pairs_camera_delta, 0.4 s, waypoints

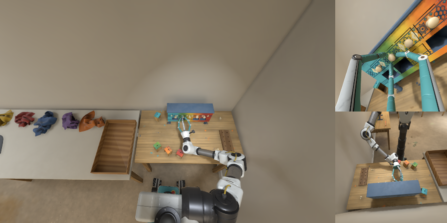R 138 59 1219, -10 -83 55, 26 51 82, 34, tips 0 -23 199, 20 12 199, -20 12 199. Base. Camera 2040, 0 -55 -84

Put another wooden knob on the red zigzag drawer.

position x=+1 y=+16 z=-11 rotation rx=-14.4 ry=-17.1 rz=+12.8 grip=+1 thumb thumb_x=+0 thumb_y=+0 thumb_z=+0 index index_x=+0 index_y=+0 index_z=+0 middle middle_x=+0 middle_y=+0 middle_z=+0 | base forward=+0 left=+0 turn_left=+0.0
